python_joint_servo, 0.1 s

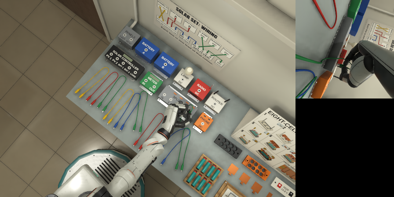R joints 0 24 123 2 -48 -59, 768 -12 72, 80 -49 -34, 52 85 -1, 0, tips 24 54 155, 26 78 157, 9 64 89, -14 61 79, -31 59 72. Torso joints 431. Base. Camera 496 43 1404, 12 11 -99, 71 -70 1
arm.servo_j([0.008, 0.423, 2.142, 0.029, -0.843, -1.034])
arm.gripper.move(0.000)
arm.move_thumb(0.024, 0.054, 0.155)
arm.move_index(0.026, 0.078, 0.157)
arm.move_middle(0.009, 0.064, 0.089)
arm.move_ring(-0.014, 0.061, 0.079)
arm.move_little(-0.031, 0.059, 0.072)
torso.move(0.431)
base.move(0.000, 0.000, 0.000)

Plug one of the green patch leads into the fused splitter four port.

arm.servo_j([0.007, 0.436, 2.143, 0.038, -0.861, -1.036])
arm.move_thumb(0.025, 0.059, 0.152)
arm.move_index(0.027, 0.072, 0.154)
arm.move_ring(-0.015, 0.061, 0.079)
arm.move_little(-0.030, 0.059, 0.072)
